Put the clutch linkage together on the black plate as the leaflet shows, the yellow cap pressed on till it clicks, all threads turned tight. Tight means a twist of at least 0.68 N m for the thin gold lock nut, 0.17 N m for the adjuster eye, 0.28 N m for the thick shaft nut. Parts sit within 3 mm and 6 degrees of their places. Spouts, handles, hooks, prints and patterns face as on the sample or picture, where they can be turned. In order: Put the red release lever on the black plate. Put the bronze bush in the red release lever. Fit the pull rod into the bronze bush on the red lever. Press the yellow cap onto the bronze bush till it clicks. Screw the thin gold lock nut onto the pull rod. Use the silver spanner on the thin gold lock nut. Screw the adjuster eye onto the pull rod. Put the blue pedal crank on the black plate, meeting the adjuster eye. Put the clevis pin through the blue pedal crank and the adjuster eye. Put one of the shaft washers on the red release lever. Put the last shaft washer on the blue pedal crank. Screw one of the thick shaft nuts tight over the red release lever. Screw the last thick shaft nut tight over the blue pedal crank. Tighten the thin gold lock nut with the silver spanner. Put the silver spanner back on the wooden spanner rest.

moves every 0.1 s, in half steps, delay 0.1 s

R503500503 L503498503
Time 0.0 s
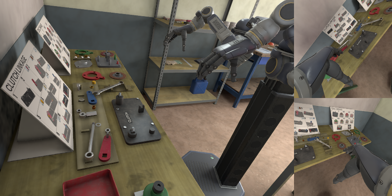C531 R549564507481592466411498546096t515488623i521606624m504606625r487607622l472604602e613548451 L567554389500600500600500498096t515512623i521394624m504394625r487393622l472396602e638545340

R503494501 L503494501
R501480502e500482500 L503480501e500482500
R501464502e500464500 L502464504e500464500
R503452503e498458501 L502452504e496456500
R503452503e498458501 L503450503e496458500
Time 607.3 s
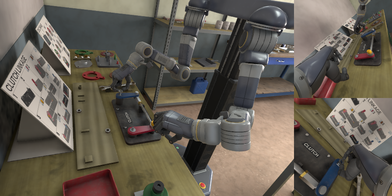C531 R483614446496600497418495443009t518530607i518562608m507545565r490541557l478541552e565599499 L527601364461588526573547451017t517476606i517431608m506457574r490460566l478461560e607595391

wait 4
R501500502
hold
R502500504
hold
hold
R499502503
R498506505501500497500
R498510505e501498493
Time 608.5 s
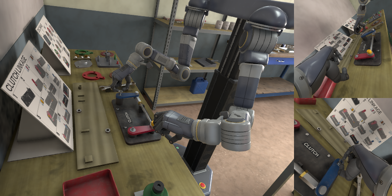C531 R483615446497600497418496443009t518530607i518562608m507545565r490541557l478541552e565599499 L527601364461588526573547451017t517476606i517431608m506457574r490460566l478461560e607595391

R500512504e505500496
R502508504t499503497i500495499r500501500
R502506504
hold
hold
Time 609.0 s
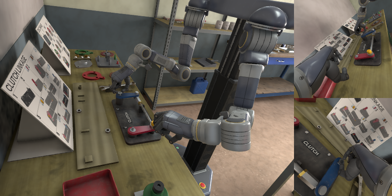C531 R482618447498600498418497443008t517531606i518562609m507545565r490542558l478541552e565599499 L527601364461588526573547451017t517476606i517431608m506457574r490460566l478461560e607595391

hold
R501502502
R501506502
R501508502
R501508502
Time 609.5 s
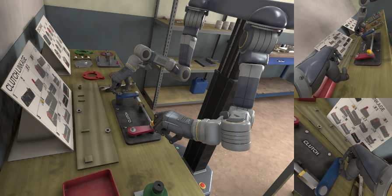C531 R482619447498600498418497443008t517531606i518562609m507545565r490542558l478541552e566599499 L527601364461588526573547451017t517476606i517431608m506457574r490460566l478461560e607595391

hold
hold
hold
Rt500501499i501497498
Rt501500500i500499500
Rt500498500i500502500
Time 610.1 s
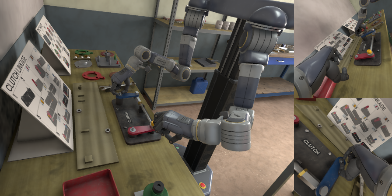C531 R482619447498600498418497443008t517531606i518562609m507545565r490542558l478541552e566599500 L527601364461588526573547451017t517476606i517431608m506457574r490460566l478461560e607595391

Rt500497501i500503500
Rt499495500i499505500
Rt499495500i499507499m500499504r500500502l500500502
Ri499505499m500500506r500500504l500500503
Rt500499500i500502499m500500506r500499504l500500503
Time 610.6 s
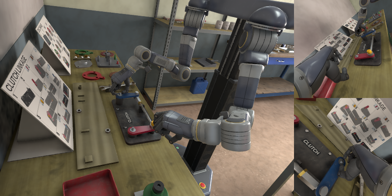C531 R482619447498600498418497443016t517525606i517568609m507544567r490542559l478541553e566599500 L527601364461588526573547451017t517476606i517431608m506457574r490460566l478461560e607595391

Rm500500505r500500504l501497504
Rm500499504r500500502l501498503
Rr500500502l501499503
Rr500500502
Rl500500502
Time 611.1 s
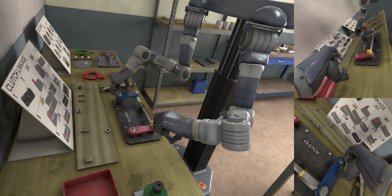C531 R482619447498600498418497443017t517525606i517569608m507543574r490542564l479539559e566599500 L527601364461588526573547451017t517476606i517431608m506457574r490460566l478461560e607595391

Rr500499501l500500501
Rr500499501
Lt500500501i500499502
Rr500499501 Lt500505508i498492510
Lt502518517i498478517
Lt499529516i499470513
Lt498531508i500476506
Lt498519501i501487500
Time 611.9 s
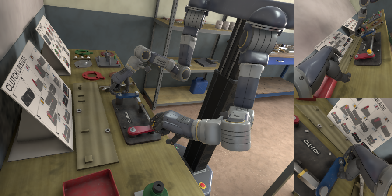C531 R482619447498600498418497443017t517525606i517569608m507543574r490540566l478539560e566599500 L527601364461588526573547451052t518497624i515404625m506457574r490460566l478461560e607595391

Lt498509499i500494499
Lt499503499
hold
Lt500498500i500501500
R501496502 L498500505499498498500t500487501i500509501
R501488502 L491502510500494496500t500483501i500511501
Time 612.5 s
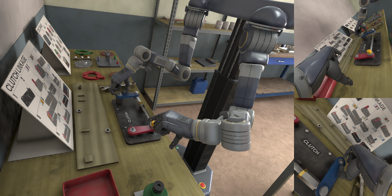C531 R482619447498600498418497443017t517525606i517569608m507543574r490540566l478539560e566599500 L527601364461588526573547451070t515511623i515395624m506457574r490460566l478461560e607595391

R502476506498498501500 L481506517501490493500t500484501i500515501
R502468510498496501500 L470510521501484491500t500486500i500514500
R500466522494490502500 L461512527501478487500t500486500i500513500
R502468536492484506500 L454512530500474485500t500486500i500512500
R501474549489478509500 L453512532498472486500t500488500i500513500
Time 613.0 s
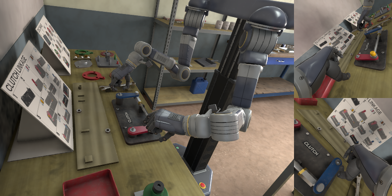C531 R482612449496600494421494439017t517525606i517569608m507543574r490540566l479539560e565599500 L519604369467592522584539463034t515486624i515417625m506457574r490460566l478461560e605597396

R501478556485472511500 L453512532497470486500t500491500i500512500
R502482562483470511500 L453512532498470486500t500502500i500501500
R502482562483470511500 L450512531499472487500t500497499i500505499m500500499r500500499l501500499
R499482561483470511500 L450514531499472487500t500499500i500504500m500500501r500500501l501500500
R499484561483468511500 L452514530498472486500t500497500i500504500
